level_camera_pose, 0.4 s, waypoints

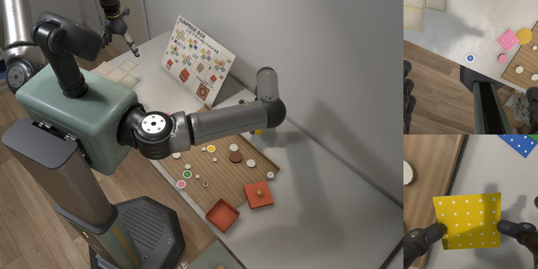R 256 1160 866, -1 100 0, 40 0 92, 57, tips 0 -39 136, 23 78 145, 0 36 137, -23 78 145. L -323 856 1035, 0 100 0, 89 0 -46, 126, tips 0 76 145, 23 -74 147, 0 -74 147, -23 -74 147. Base. Camera 1252, 1 82 58, 100 -1 0
R564790466499600500540500592057t500500500i500500500m500500500r500500500 L419714509500600500589500454126t500500500i500500500m500500500r500500500 B500500500

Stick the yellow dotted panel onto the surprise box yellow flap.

R528789479499600500540500592043t500508498m500489497
